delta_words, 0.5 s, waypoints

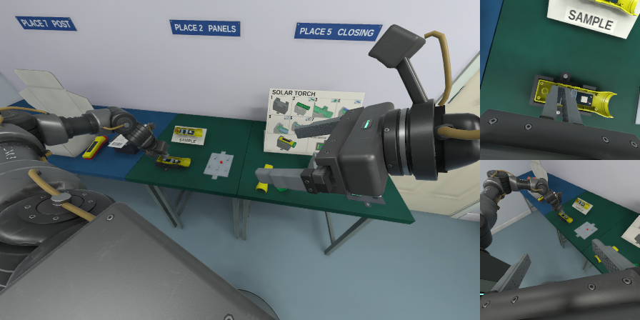R 72 176 193, -63 57 53, 62 -4 78, 110. L -365 566 593, 7 91 41, 99 0 -17, 10. Camera 1424, 0 71 70, 100 0 0

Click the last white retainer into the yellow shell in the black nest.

R right 0 L right 1 down 6 tipaway 0 close 10
